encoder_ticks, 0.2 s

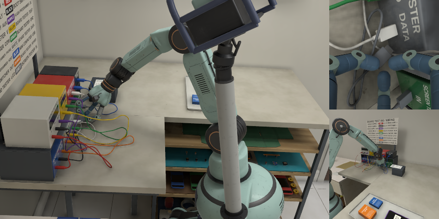R joints 14 11 109 62 36 -38, 544 -7 885, 50 37 -78, 83 -46 32, 14, tips 0 -15 133, 13 8 133, -13 7 132. Torso joints 114. Base. Camera -117 1117 1683, 24 -83 -51, -95 -31 6
2202,2178,3294,2750,2457,1618,14,0,-15,133,13,8,133,-13,7,132,114,0,0,2048

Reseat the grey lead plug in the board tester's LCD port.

2198,2182,3306,2807,2439,1580,15,0,-15,133,13,8,132,-13,8,132,114,0,0,2048
